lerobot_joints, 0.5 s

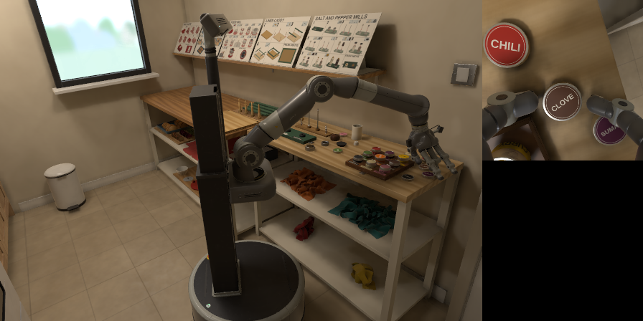R joints -4 45 -13 65 -7 64 56, 817 -46 13, 27 -3 -96, 13 -99 7, 53, tips 0 -39 162, 30 125 157, 0 37 164, -30 125 157. Torso joints 566. Base. Camera 3 -1243 675, 2 91 -42, 100 -5 -8
{"j1.pos": -4.0, "j2.pos": 45.5, "j3.pos": -12.9, "j4.pos": 65.1, "j5.pos": -7.0, "j6.pos": 64.2, "j7.pos": 55.9, "grip.pos": 35, "thumb_x.pos": 0.0, "thumb_y.pos": -39.2, "thumb_z.pos": 162.0, "index_x.pos": 30.3, "index_y.pos": 124.5, "index_z.pos": 156.7, "middle_x.pos": 0.0, "middle_y.pos": 37.4, "middle_z.pos": 163.9, "ring_x.pos": -30.3, "ring_y.pos": 125.0, "ring_z.pos": 156.7, "t1.pos": 565.7, "forward.pos": 0.0, "left.pos": 0.0, "turn_left.pos": 0.0}

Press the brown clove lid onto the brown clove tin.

{"j1.pos": -4.0, "j2.pos": 45.5, "j3.pos": -12.9, "j4.pos": 65.5, "j5.pos": -6.9, "j6.pos": 63.7, "j7.pos": 56.0, "grip.pos": 25, "thumb_x.pos": 0.0, "thumb_y.pos": -31.2, "thumb_z.pos": 158.7, "index_x.pos": 30.3, "index_y.pos": 121.5, "index_z.pos": 159.3, "middle_x.pos": 0.0, "middle_y.pos": 24.4, "middle_z.pos": 159.4, "ring_x.pos": -30.3, "ring_y.pos": 122.0, "ring_z.pos": 159.2, "t1.pos": 565.6, "forward.pos": 0.0, "left.pos": 0.0, "turn_left.pos": 0.0}
